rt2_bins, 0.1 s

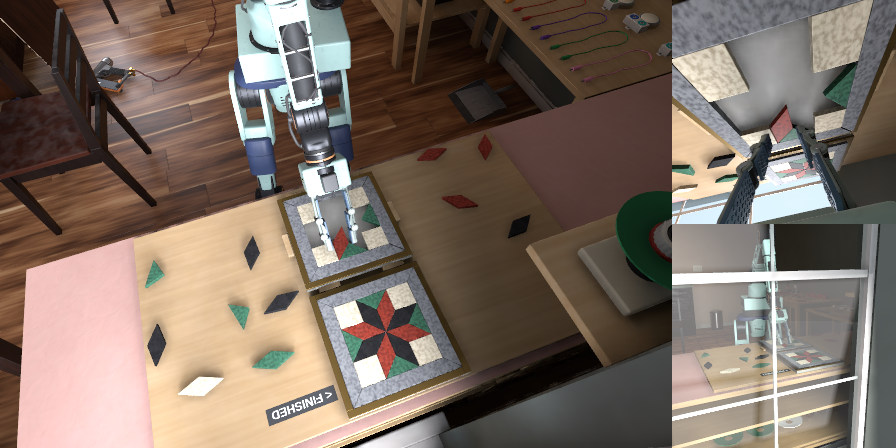R 513 62 60, 56 9 -82, -17 99 0, 44. Base. Camera 960 16 870, -51 5 -86, 16 99 -4

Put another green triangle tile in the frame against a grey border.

0 131 123 132 127 132 131 173 128 128 128
